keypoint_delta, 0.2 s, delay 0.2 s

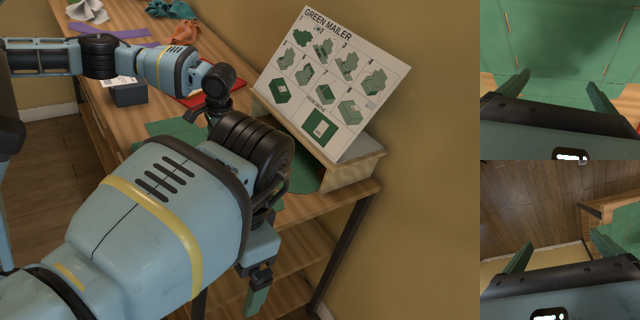R 38 450 293, 0 100 0, -49 0 87, 110. L 17 656 810, 7 100 1, -35 1 94, 110. Base. Camera 747, 8 65 76, 99 -12 0

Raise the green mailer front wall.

R500500500 L495503523466498491500503507 B500500500
